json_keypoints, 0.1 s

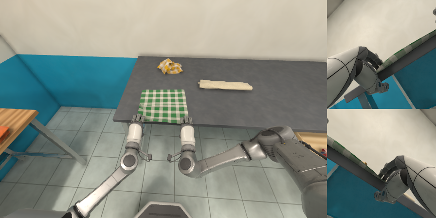R 557 -80 790, 83 -1 -56, 56 0 83, 41, tips 14 22 134, 25 79 136, 7 79 135, -11 77 132. L 557 147 788, 83 0 -56, -56 0 -83, 44, tips 14 -22 134, 25 -81 135, 7 -82 136, -11 -79 132. Base. Head 3 48. Camera 132 4 1388, 67 4 -74, 5 -100 0
{"right": {"points": [457.9, -79.3, 857.6, 540.3, -80.1, 765.2, 574.3, -80.4, 815.5], "thumb": [13.9, 22.0, 133.8], "index": [25.3, 78.5, 135.6], "middle": [6.8, 79.2, 135.5], "ring": [-11.4, 77.0, 131.8]}, "left": {"points": [457.7, 147.0, 855.1, 539.6, 146.6, 761.8, 575.1, 146.4, 814.5], "thumb": [13.8, -21.6, 133.9], "index": [25.3, -80.9, 135.5], "middle": [6.5, -81.9, 135.5], "ring": [-11.1, -79.4, 131.5]}, "base": [0.0, 0.0, 0.000], "head": [0.054, 0.836]}

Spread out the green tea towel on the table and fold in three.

{"right": {"points": [453.4, -80.3, 854.1, 542.0, -80.2, 769.2, 569.1, -80.2, 813.1], "thumb": [14.9, 27.0, 133.8], "index": [25.3, 72.5, 135.6], "middle": [6.8, 74.2, 135.5], "ring": [-11.4, 72.0, 130.8]}, "left": {"points": [453.6, 148.3, 853.3, 540.8, 147.3, 766.3, 570.1, 147.4, 813.3], "thumb": [14.8, -25.6, 133.9], "index": [25.3, -75.9, 135.5], "middle": [6.5, -75.9, 135.6], "ring": [-11.1, -74.4, 131.5]}, "base": [0.1, -0.1, 0.000]}
